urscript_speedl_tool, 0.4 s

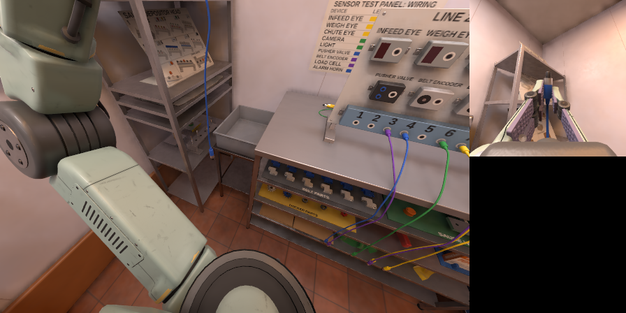R -74 -312 409, -16 -62 77, 98 0 20, 13. Base. Head 10 45. Camera 1314, 0 71 71, 100 0 0

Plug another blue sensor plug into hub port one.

speedl(in_tool([0.000, 0.000, 0.000, 0.00, 0.00, 0.00]), a=5)
rq_move(255)
set_base([0.000, 0.000, 0.000])
set_head([0.00, 0.00])
